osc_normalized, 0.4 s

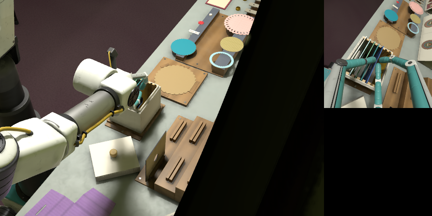R 362 152 130, 2 67 -74, 100 -7 -3, 8, tips 0 -12 199, 8 5 199, -8 5 199. Base. Camera 742 -569 978, -26 61 -75, 91 41 1

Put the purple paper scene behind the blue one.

[0.423, -0.031, 0.220, 0.024, -0.018, -0.001, 0.71, 0.000, -0.021, 0.000, 0.031, 0.019, 0.000, -0.037, 0.018, 0.000, 0.000, 0.000, 0.000]
